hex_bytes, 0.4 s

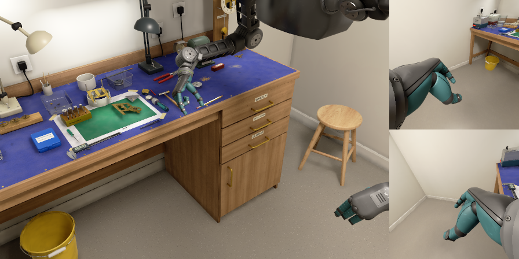R -27 706 1157, 48 71 -52, -73 0 -68, 49, tips 15 3 125, 15 90 126, 6 44 74, -10 40 66. L 372 702 622, -19 89 41, 91 0 42, 20, tips 15 -22 125, 15 -71 125, 6 -43 74, -10 -40 66. Base. Camera 857, -2 57 82, 100 3 0

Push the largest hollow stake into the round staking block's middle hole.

8008008008008008007DF800800800800800800800800800800800800800800800800800800CAD8008008008008008008008008008008008008978056E0
